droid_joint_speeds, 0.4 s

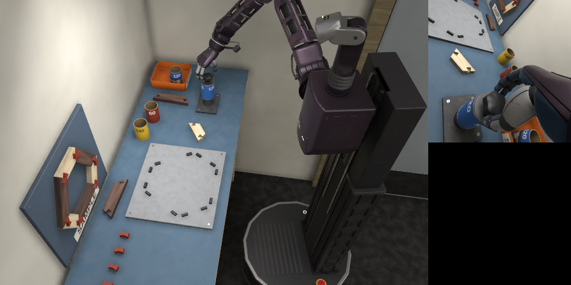R joints -21 131 -30 103 25 28 72, 404 -403 158, 1 0 -100, 83 55 0, 43, tips 13 11 105, 20 67 105, 5 67 106, -8 34 56, -18 33 50. Torso joints 691. Base. Camera 434 793 1165, -3 -64 -77, -100 5 0

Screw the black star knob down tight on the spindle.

[-0.79, -0.05, 0.75, -0.99, -0.87, 1.57, -0.84, 0.47, 0.000, 0.000, 0.000, 0.000, 0.000, 0.000, 0.000, 0.000, 0.000, 0.000, 0.000, 0.000, 0.000, 0.000, 0.000, 0.000, 0.000, 0.000, 0.000]
